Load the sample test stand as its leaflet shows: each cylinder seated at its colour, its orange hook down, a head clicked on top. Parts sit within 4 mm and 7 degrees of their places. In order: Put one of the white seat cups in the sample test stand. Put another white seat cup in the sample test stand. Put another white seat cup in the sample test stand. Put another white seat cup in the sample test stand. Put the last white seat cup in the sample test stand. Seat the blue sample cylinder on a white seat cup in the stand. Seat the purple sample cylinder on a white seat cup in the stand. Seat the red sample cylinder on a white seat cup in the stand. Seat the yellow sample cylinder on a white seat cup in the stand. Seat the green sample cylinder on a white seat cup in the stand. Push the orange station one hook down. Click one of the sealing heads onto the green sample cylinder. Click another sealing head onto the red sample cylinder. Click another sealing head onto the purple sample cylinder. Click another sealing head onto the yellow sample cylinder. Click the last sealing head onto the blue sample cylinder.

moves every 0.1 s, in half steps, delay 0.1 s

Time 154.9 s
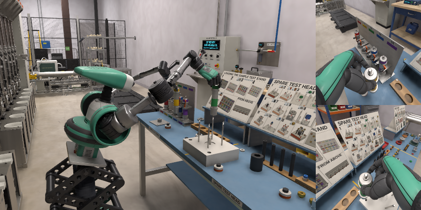C515 R576554590535586536573500431020t514522624i515569625m507545563r490542556l478541551e497551527 L522576668550586509517500401020t515478624i514431625m507455563r490458556l478458551e433565679

R468444484498494501500 L407492580e393484549
R483470492498496501500 L416496589499498503500e401508548
R495486498500498500500 L421498591e410524544
L421498591500498500500e414532537
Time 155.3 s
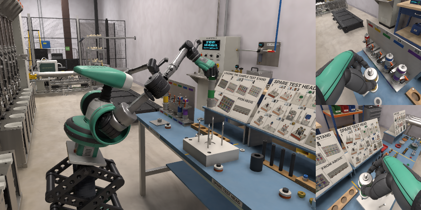C515 R572547588533587537575500434020t514522624i515569626m507545563r490543556l478542550e495548526 L502576688549587509518500402020t515478624i514431625m507455563r490457556l478458551e413565689

L418496590500498500500
L417494589500496500500
L418494590
R497496499 L424498592
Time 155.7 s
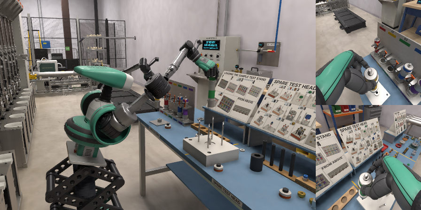C515 R572547588533587537575500434020t514522624i515569626m507545563r490543556l478542550e495549526 L488576703549587509519499402020t515478624i514431625m507455563r490457556l478458551e397574695

L432504595
L460516600500496500500
Rt503518496 L494528602
L535542592
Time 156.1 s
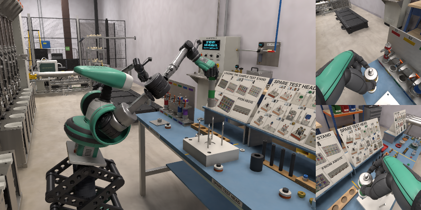C515 R572547589533587537575500434020t515522624i515569625m507545563r490543556l478542550e495549526 L480580726549587509521499402020t515478624i514431625m507455563r490457556l478458551e388581696

L566548577502498499500
L583550565502496499500e555486499
L584548558
L568536548
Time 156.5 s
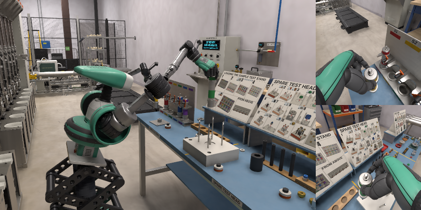C515 R572547589533587537575500433020t515522624i515569625m507545563r490543556l478542550e495549526 L494589738548587510522499402020t515478624i514431625m507455563r490457556l478458551e397580696

L551528534
L527512516
hold
hold
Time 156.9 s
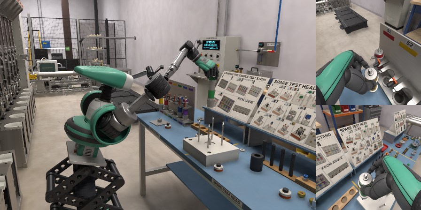C515 R572547589533587537575500433020t515522624i515569625m507545563r490543556l478542550e495549526 L500594744548587511522500403020t515478624i514431625m507455563r490457556l478458551e403580696

hold
hold
hold
L499496498
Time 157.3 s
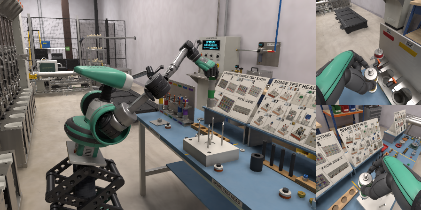C515 R572547589533587537575500433020t515522624i515569625m507545563r490543556l478542550e495549526 L501594743549587511522500403020t515478624i514431625m507455563r490457556l478458551e403580696

R497496497
L498494496
hold
R497494497 Lt501481495
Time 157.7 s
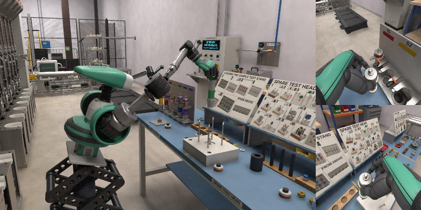C515 R572547588533587537575500433020t515522624i515569625m507545563r490543556l478542550e495549526 L501593743549587511522500403020t515478624i514431625m507455563r490457556l478458551e403580696

hold
hold
L520498511501500497500
L545500521
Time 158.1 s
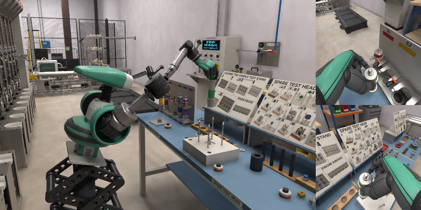C515 R571547588533587537575500434020t515522624i515569625m507545563r490543556l478542550e495549526 L502593744549586511523500403020t514478624i514430625m507455563r490457556l478458551e404579696

L565502527502500495500
L571504529501500493500e566488481
L566504529501500493500
L554504526
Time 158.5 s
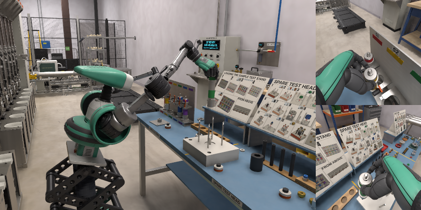C515 R572547588533587537575500433020t515522624i515569625m507545563r490543556l478542550e495548526 L516595750552585511522499402020t513478624i514430625m507455563r490457556l478458551e418577692

L535508515503498497500
L519514507
L506520504t504482496
L499526503
